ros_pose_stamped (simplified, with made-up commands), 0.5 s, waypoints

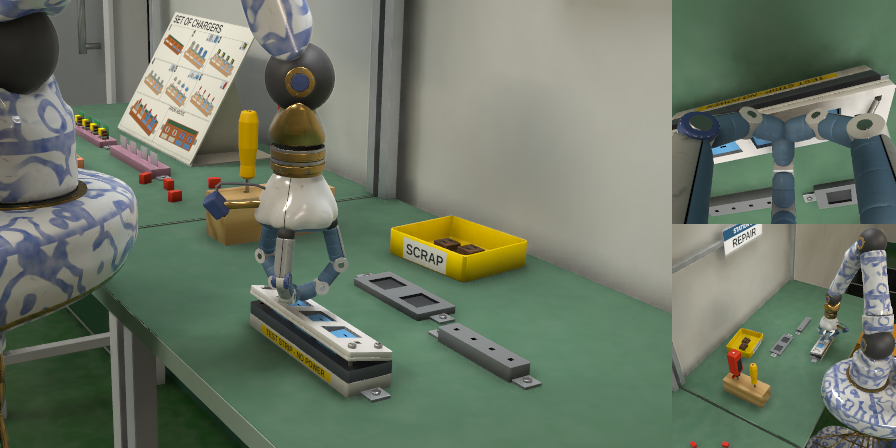R 186 -311 62, 0 1 -100, 94 35 0, 0, tips 0 -8 132, 6 5 132, -8 4 132. Base. Camera -674 -937 467, 80 53 -28, 56 -83 3
pose: {position: {x: 0.1856, y: -0.3106, z: 0.0617}, orientation: {x: -0.572, y: -0.820, z: -0.004, w: 0.003}}
gripper: {position: 0.0000}
thumb: {thumb_x: 0.0000, thumb_y: -0.0078, thumb_z: 0.1318}
index: {index_x: 0.0058, index_y: 0.0047, index_z: 0.1323}
middle: {middle_x: -0.0078, middle_y: 0.0039, middle_z: 0.1324}
base: {forward: 0.0000, left: 0.0000, turn_left: 0.000}

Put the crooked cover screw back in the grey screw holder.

pose: {position: {x: 0.1828, y: -0.3100, z: 0.0477}, orientation: {x: -0.573, y: -0.820, z: -0.004, w: 0.004}}
thumb: {thumb_x: 0.0000, thumb_y: -0.0066, thumb_z: 0.1308}
index: {index_x: 0.0041, index_y: 0.0023, index_z: 0.1307}
middle: {middle_x: -0.0042, middle_y: 0.0045, middle_z: 0.1311}
